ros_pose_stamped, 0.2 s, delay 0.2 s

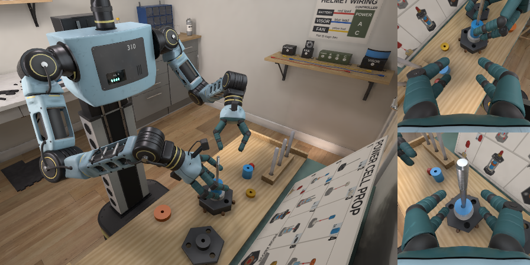R 566 -52 95, 52 56 -64, 73 -68 0, 60, tips 19 -38 131, 19 38 131, -19 38 131, -19 -37 131. L 521 83 115, 38 -58 -72, -84 -55 0, 49, tips 19 33 131, 19 -33 131, -19 -33 131, -19 33 131. Base. Camera 814 -416 553, -54 63 -56, 76 65 -1
right_pose: {position: {x: 0.5664, y: -0.0517, z: 0.0949}, orientation: {x: -0.832, y: -0.360, z: -0.387, w: 0.169}}
right_gripper: {position: 0.0598}
right_thumb: {thumb_x: 0.0186, thumb_y: -0.0382, thumb_z: 0.1309}
right_index: {index_x: 0.0186, index_y: 0.0378, index_z: 0.1310}
right_middle: {middle_x: -0.0186, middle_y: 0.0376, middle_z: 0.1309}
right_ring: {ring_x: -0.0186, ring_y: -0.0373, ring_z: 0.1309}
left_pose: {position: {x: 0.5214, y: 0.0834, z: 0.1152}, orientation: {x: 0.815, y: -0.441, z: 0.329, w: 0.180}}
left_gripper: {position: 0.0490}
left_thumb: {thumb_x: 0.0186, thumb_y: 0.0326, thumb_z: 0.1310}
left_index: {index_x: 0.0186, index_y: -0.0326, index_z: 0.1307}
left_middle: {middle_x: -0.0186, middle_y: -0.0332, middle_z: 0.1312}
left_ring: {ring_x: -0.0186, ring_y: 0.0327, ring_z: 0.1312}
base: {forward: 0.0000, left: 0.0000, turn_left: 0.000}

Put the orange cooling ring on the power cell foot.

right_pose: {position: {x: 0.5214, y: -0.1121, z: 0.1168}, orientation: {x: -0.852, y: -0.345, z: -0.364, w: 0.148}}
right_gripper: {position: 0.0637}
right_thumb: {thumb_x: 0.0186, thumb_y: -0.0397, thumb_z: 0.1309}
right_index: {index_x: 0.0186, index_y: 0.0405, index_z: 0.1309}
right_middle: {middle_x: -0.0186, middle_y: 0.0404, middle_z: 0.1305}
right_ring: {ring_x: -0.0186, ring_y: -0.0398, ring_z: 0.1306}
left_pose: {position: {x: 0.5210, y: 0.0830, z: 0.1154}, orientation: {x: 0.815, y: -0.441, z: 0.329, w: 0.180}}
left_gripper: {position: 0.0497}
left_thumb: {thumb_x: 0.0186, thumb_y: 0.0329, thumb_z: 0.1310}
left_index: {index_x: 0.0186, index_y: -0.0330, index_z: 0.1308}
left_middle: {middle_x: -0.0186, middle_y: -0.0336, middle_z: 0.1307}
left_ring: {ring_x: -0.0186, ring_y: 0.0327, ring_z: 0.1315}
base: {forward: -0.0001, left: 0.0001, turn_left: 0.000}
